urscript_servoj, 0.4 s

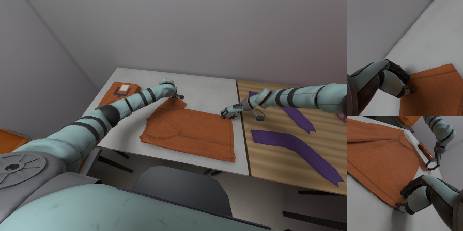R joints 89 45 -129 67 -9 46 56, 521 -205 814, 0 0 -100, 3 100 0, 21, tips 12 22 105, 18 55 105, 4 56 105. L joints 52 28 -49 72 44 -73 72, 609 131 814, 0 0 -100, -100 -1 0, 16, tips 13 -25 104, 18 -54 105, 4 -53 105. Torso joints 274. Base. Head 12 52. Camera 113 15 1389, 53 13 -84, 21 -98 -2
servoj([1.5548, 0.7921, -2.2482, 1.1759, -0.1645, 0.7988, 0.9842]) # right
rq_move(189) # right
set_thumb([0.012, 0.022, 0.105]) # right
set_index([0.018, 0.055, 0.105]) # right
set_middle([0.004, 0.056, 0.105]) # right
servoj([0.9032, 0.4840, -0.8521, 1.2581, 0.7661, -1.2709, 1.2616]) # left
rq_move(205) # left
set_thumb([0.013, -0.025, 0.104]) # left
set_index([0.018, -0.054, 0.105]) # left
set_middle([0.004, -0.053, 0.105]) # left
set_torso([0.274])
set_base([0.000, 0.000, 0.0000])
set_head([0.2103, 0.9065])

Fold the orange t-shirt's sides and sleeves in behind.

servoj([1.5515, 0.7812, -2.2449, 1.1723, -0.1613, 0.7913, 0.9900]) # right
rq_move(234) # right
set_thumb([0.013, 0.030, 0.105]) # right
set_index([0.018, 0.046, 0.105]) # right
set_middle([0.004, 0.049, 0.105]) # right
servoj([0.8964, 0.4866, -0.8521, 1.2693, 0.7644, -1.2773, 1.2671]) # left
rq_move(244) # left
set_thumb([0.013, -0.030, 0.104]) # left
set_index([0.018, -0.047, 0.105]) # left
set_middle([0.004, -0.045, 0.105]) # left
set_base([0.000, 0.000, -0.0001])
set_head([0.2126, 0.9044])
